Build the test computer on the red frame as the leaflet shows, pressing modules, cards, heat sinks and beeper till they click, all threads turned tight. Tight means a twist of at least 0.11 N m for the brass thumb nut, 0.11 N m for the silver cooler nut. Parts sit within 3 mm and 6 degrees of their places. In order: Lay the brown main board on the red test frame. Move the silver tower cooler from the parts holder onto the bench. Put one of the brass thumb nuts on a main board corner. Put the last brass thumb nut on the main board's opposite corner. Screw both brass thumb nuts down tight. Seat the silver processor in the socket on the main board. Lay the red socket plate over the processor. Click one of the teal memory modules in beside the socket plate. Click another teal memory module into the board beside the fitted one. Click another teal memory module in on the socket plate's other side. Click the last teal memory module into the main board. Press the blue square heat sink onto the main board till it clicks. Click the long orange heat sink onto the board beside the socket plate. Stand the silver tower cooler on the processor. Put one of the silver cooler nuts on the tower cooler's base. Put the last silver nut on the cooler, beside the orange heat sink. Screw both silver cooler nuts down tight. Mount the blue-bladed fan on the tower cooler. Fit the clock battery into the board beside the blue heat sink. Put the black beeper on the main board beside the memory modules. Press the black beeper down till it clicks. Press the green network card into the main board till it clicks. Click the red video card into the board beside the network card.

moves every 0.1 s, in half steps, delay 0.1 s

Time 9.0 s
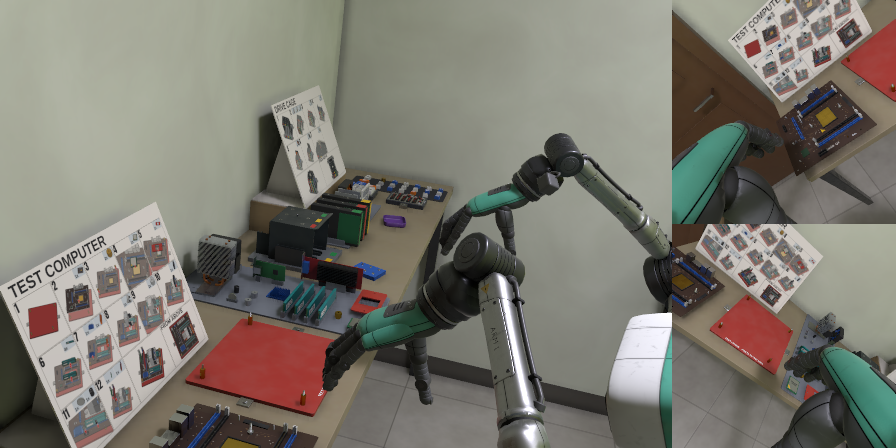C521 R574617533500600500404500529096t515488623i521606624m504606625r487607622l472604602e666618534 L525627440500600500596500472096t515512623i521394624m504394625r487393622l472396602e558615356

hold
B501498501
B505493503
B510485506
B515478509
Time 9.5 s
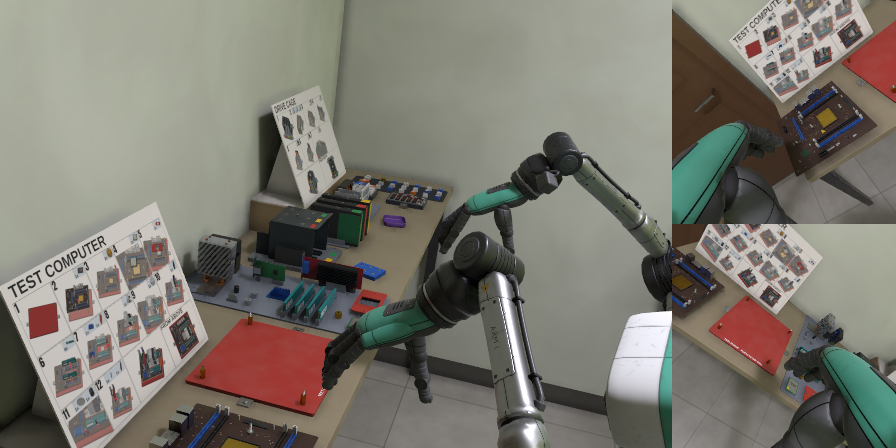C521 R571617536500600500404500528096t515488623i521606624m504606625r487607622l472604602e663618538 L524627442500600500596500473096t515512623i521394624m504394625r487393622l472396602e558615359

L497502507 B519471511
B524465514
B528459517
B531454518
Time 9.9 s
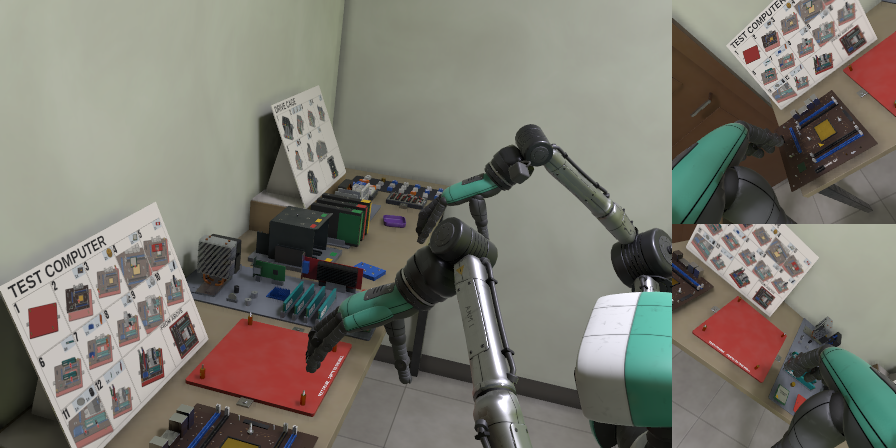C521 R560617551500600500403500523096t515488623i521606624m504606625r487607622l472604602e653618555 L516627455500600500597500477096t515512623i521394624m504394625r487393622l472396602e554615372

B534450520
B536447521
B538445522
B539444523
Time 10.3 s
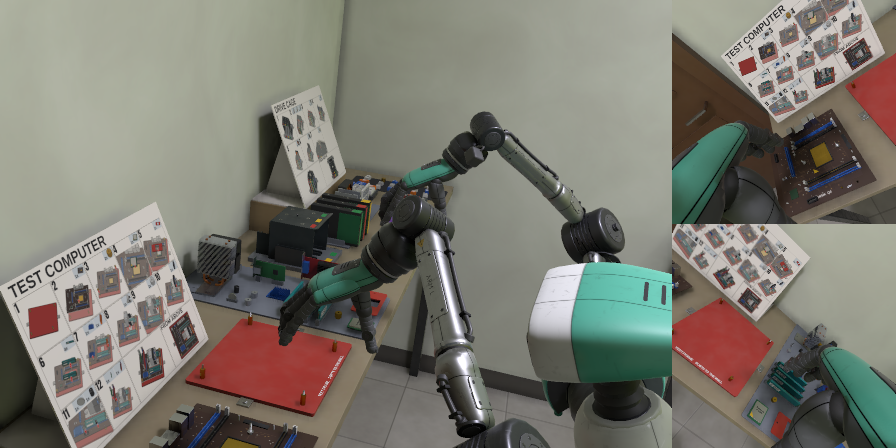C521 R542617571500600500401500517096t515488623i521606624m504606625r487607622l472604602e635618580 L505627472500600500599500484096t515512623i521394624m504394625r487393622l472396602e549615391

R500498500 B539443523
B539443523
B538445522
B535449521
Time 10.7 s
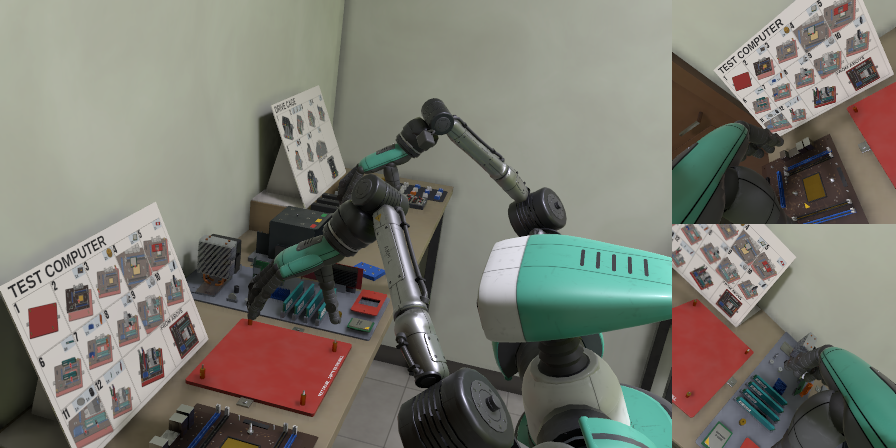C521 R522617591500600499401500510096t515488623i521606624m504606625r487607622l472604602e614618606 L492627490500600499600500490096t515512623i521394624m504394625r487393622l472396602e541615411

B532452519
B530456517
B527461516
B522468513
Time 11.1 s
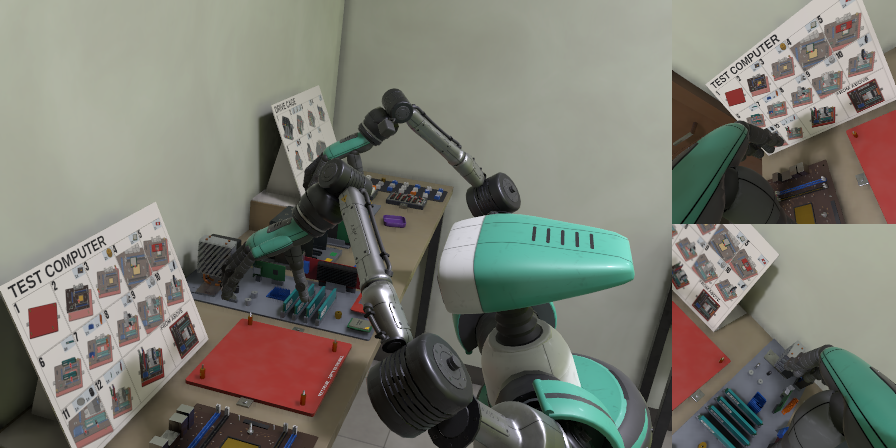C521 R508617603500600499400500506096t515488623i521606624m504606625r487607622l472604602e596618625 L482627501500600499600500495096t515512623i521394624m504394625r487393622l472396602e534615427

B517474510
B513481508
B508488505
R502498496
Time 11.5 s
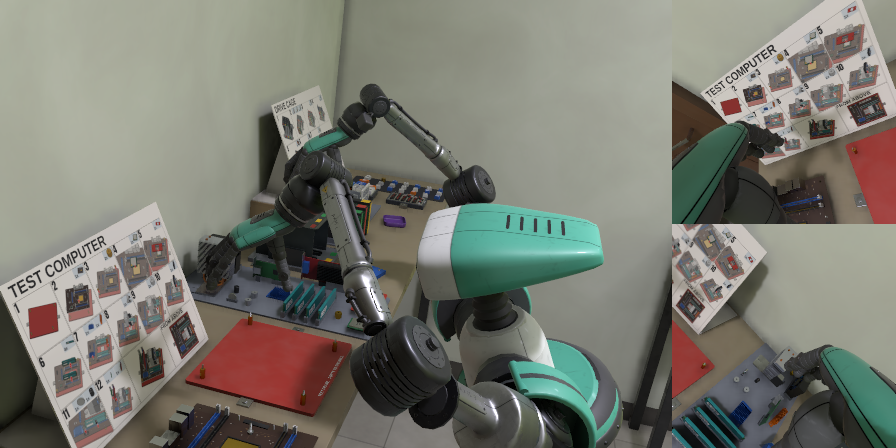C521 R500617609500600499400500503096t515488623i521606624m504606625r487607622l472604602e588618633 L477627506500600499600500497096t515512623i521394624m504394625r487393622l472396602e530615434

hold
hold
hold
hold
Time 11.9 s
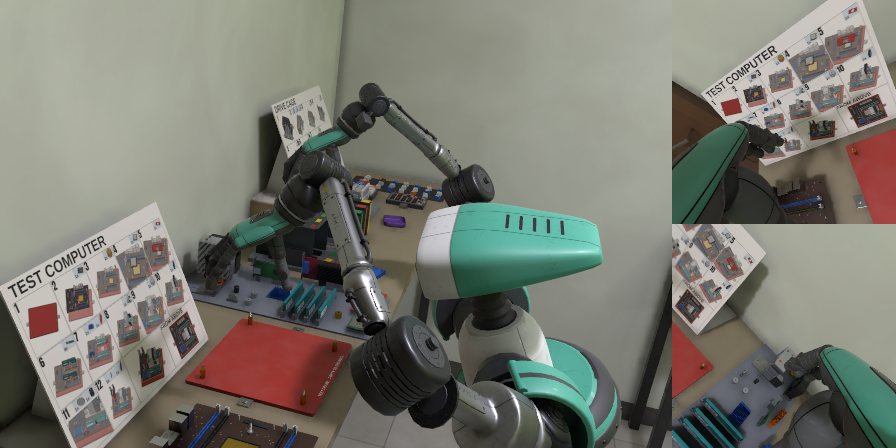C521 R500617609500600500400500503096t515488623i521606624m504606625r487607622l472604602e588618633 L477627506500600500600500497096t515512623i521394624m504394625r487393622l472396602e530615434

R500498500 L500498500
R504490499 L504490499
R506480498e509480499 L506478498e493498505
R504470499501500502500e514464500 L504468499501500502500e490492507
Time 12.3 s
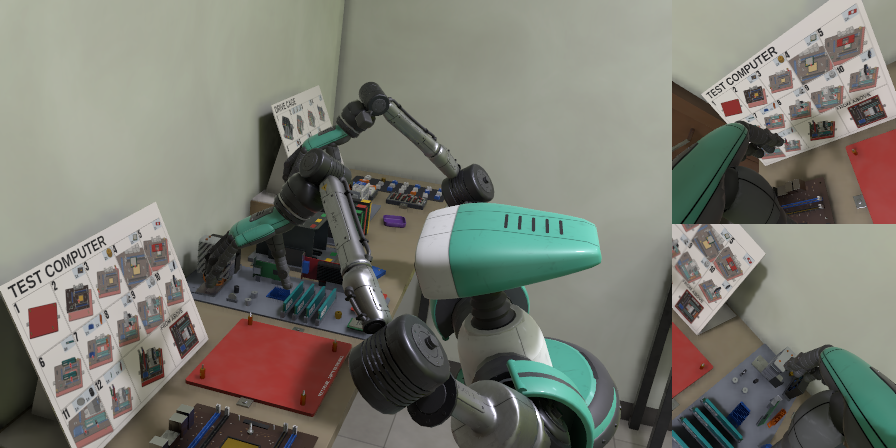C521 R500614609500600500400500503096t515488623i521606624m504606625r487607622l472604602e589617633 L477624506500600500600500497096t515512623i521394624m504394625r487393622l472396602e530615434

R504460499e517450500 L506460501e497478507
R506456501e516444499 L506458501e501470509
R503450501498500501500e517438496 L503450501498500501500e504464509
R500444500e516434492 L500444500e505462514
